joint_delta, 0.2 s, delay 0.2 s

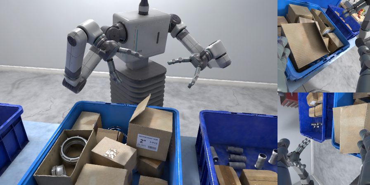R joints 14 48 42 120 -98 97 -31, 464 -409 483, 70 38 -60, -39 -50 -77, 126, tips 0 -75 146, 12 74 147, -12 74 147. L joints 61 11 -44 80 -82 68 -114, 538 -161 424, -12 -93 -35, -89 -6 45, 126, tips 0 75 145, 12 -74 147, -12 -74 147. Torso joints 252. Camera 1147 -884 855, -68 53 -50, 61 79 1

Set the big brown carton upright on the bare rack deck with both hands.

R425398493488517480500500 L546381461273533544411500
